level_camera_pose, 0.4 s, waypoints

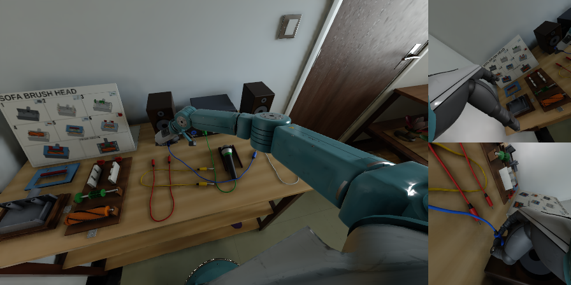R -214 494 452, -11 90 42, -96 1 -27, 3, tips 18 33 107, 18 58 108, 7 44 63. L -478 112 74, 0 100 0, 39 0 -92, 96, tips 15 12 123, 21 -106 124, 4 -106 125. Base. Head -23 47. Camera 530, 0 73 68, 100 0 0
R446624363489590542404501473003t500500500i500500500m500500500 L380528268500600500539500408096t500500500i500500500m500500500 B500500500 E500500

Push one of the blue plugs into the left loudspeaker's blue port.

R446624364489590542404501473000t501511494i502488493 E501500
